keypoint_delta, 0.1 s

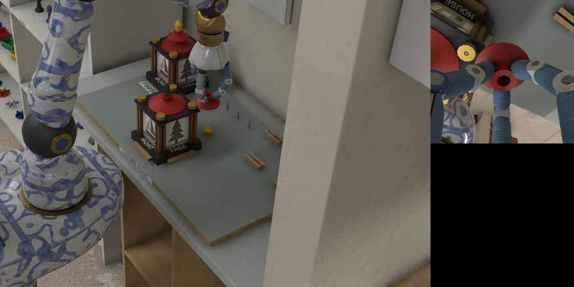R 32 973 1428, 1 100 0, 61 0 -79, 19, tips 0 -17 146, 16 9 146, -16 8 146. Base. Camera 1173, 3 62 79, 100 -5 0

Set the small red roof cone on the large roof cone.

R452461507508500487490500511t500511494i483491491m516492491 B500500500
